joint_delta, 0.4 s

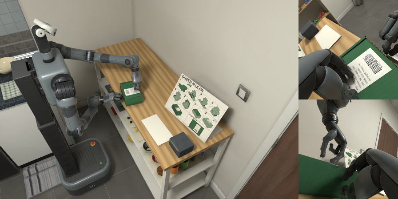R joints -8 12 -56 85 -96 -78 130, 445 -45 900, 84 -12 -53, 42 -46 78, 2, tips 17 33 124, 25 59 125, 6 44 75, -13 40 66. L joints 55 19 -47 75 74 -81 -50, 576 -39 954, 3 15 -99, 21 97 16, 24, tips 17 -27 123, 25 -67 125, 6 -67 125, -13 -40 67. Torso joints 744. Base. Camera 48 -1223 2113, 34 62 -71, 87 -48 0

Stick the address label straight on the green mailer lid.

R500499500500500500498499t500500500i500500500m500500500r500500500 L458536486586491508536501t500499500i500500500m500499500r500500500 T499 B500500500
